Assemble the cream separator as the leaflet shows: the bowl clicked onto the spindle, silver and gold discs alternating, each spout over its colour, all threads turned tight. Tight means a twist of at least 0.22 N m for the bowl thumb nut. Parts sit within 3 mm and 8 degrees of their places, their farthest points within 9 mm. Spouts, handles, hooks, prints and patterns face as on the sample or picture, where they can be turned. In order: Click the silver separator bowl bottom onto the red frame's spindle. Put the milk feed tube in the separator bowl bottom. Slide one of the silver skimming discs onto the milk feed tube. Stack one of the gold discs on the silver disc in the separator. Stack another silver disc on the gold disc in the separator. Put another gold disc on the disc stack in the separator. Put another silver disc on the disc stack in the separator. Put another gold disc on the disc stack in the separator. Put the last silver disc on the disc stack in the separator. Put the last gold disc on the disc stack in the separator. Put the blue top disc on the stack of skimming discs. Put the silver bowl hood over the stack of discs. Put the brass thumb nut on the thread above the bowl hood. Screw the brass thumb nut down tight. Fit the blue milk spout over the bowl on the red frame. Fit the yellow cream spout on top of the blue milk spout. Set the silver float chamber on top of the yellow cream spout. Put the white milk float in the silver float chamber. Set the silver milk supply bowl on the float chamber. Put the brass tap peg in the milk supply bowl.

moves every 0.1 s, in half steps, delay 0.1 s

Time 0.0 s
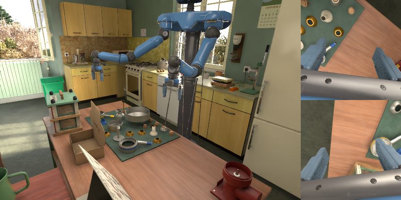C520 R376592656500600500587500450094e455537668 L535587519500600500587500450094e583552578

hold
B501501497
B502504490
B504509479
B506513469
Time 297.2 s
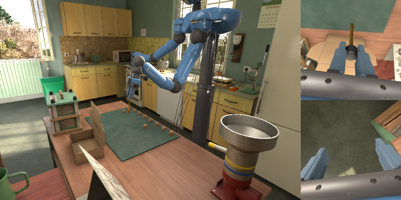C520 R451599775500600500514500401094e510544721 L469585511473595486551502414022e545575547

L550464408493474511500
L552464408493474511500
L554464410493474509500
L558462411493474509500
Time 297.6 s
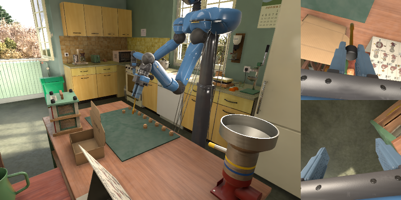C520 R451599775500600500514500401094e510544721 L481577491469592475567503426022e549575540

L559462413493472509500
L561462415493472507500
L565464418493474507500
L569464418493474507500
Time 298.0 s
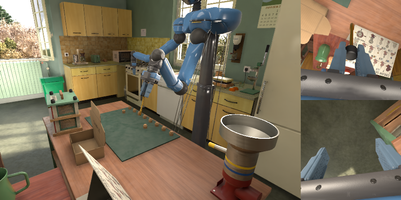C520 R451599775500600500514500401094e510544721 L495568471469588464581504441022e552574533

L569464420491474505500
L570464422491476505500
L574464423493476505500
L578462425494476503500
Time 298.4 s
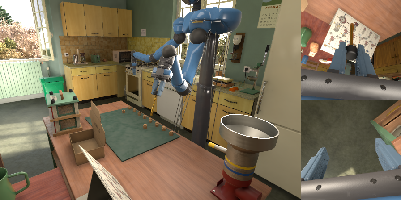C520 R451599775500600500514500401094e510544721 L509561456472585455589505455022e554572527

L580464429494478501500
L579464431494478501500
L581464434494478501500
L583464436496480501500
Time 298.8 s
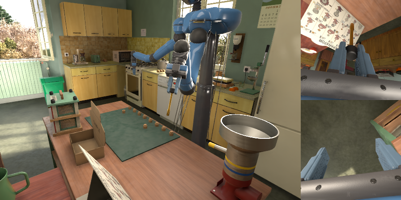C520 R451599775500600500514500401094e510544721 L529552438481582446596505473022e560567515

L585464436496482499500
L588464439496482499500
L588466441496482498500
L590466445498484498500
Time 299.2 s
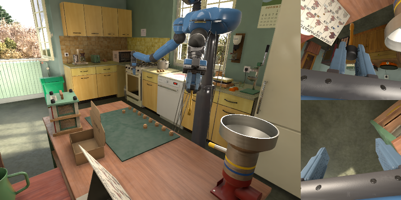C520 R451599775500600500514500401094e510544721 L548545424489581442599504486022e566561505

L591468447500484498500
L593474447502484496500
L595482450506486497500
L592496455510488497500
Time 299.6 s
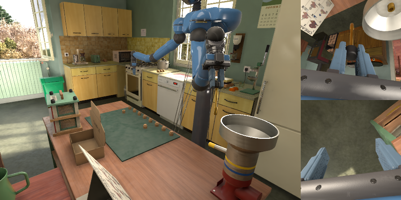C520 R451599775500600500514500401094e510544721 L569539412497583444600503498022e575553495

L588514461517488496500
L574544469525490497500
L563566480530492500500
L552572486534492500500
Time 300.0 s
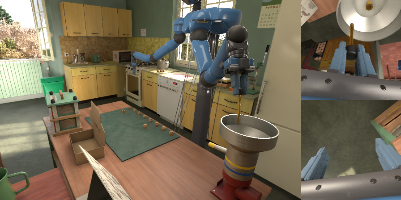C520 R451598775500600500514500401094e510544721 L585546406501590457600501505022e581548490

L544566487534494500500
L535554490526496501500
L529540494516496502500
L514520498
